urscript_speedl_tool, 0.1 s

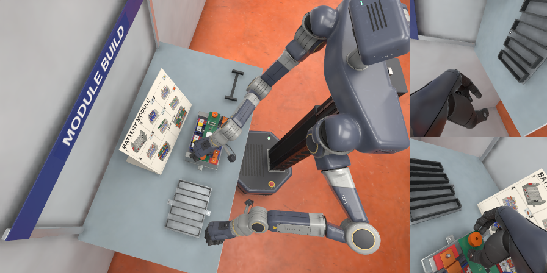R 45 1111 296, 0 100 1, -94 0 -34, 38, tips 14 20 125, 23 73 125, 6 73 125, -10 40 66, -21 38 59. L 87 1052 -61, -17 80 -57, 96 0 -29, 13, tips 16 -27 125, 15 -66 125, 6 -43 74, -10 -40 66, -21 -39 60. Base. Camera 1244, 5 94 33, 100 -5 0

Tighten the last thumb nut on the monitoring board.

speedl(in_tool([0.078, 0.066, -0.001, 0.00, 0.00, -0.26]), a=5) # right
rq_move(154) # right
set_thumb([0.000, 0.000, 0.000]) # right
set_index([0.000, 0.000, 0.000]) # right
set_middle([0.000, 0.000, 0.000]) # right
set_ring([0.000, 0.000, 0.000]) # right
set_little([0.000, 0.000, 0.000]) # right
speedl(in_tool([0.000, 0.000, 0.000, 0.00, 0.00, 0.00]), a=5) # left
rq_move(220) # left
set_thumb([0.000, 0.000, 0.000]) # left
set_index([0.000, 0.000, 0.000]) # left
set_middle([0.000, 0.000, 0.000]) # left
set_ring([0.000, 0.000, 0.000]) # left
set_little([0.000, 0.000, 0.000]) # left
set_base([0.000, 0.000, 0.00])
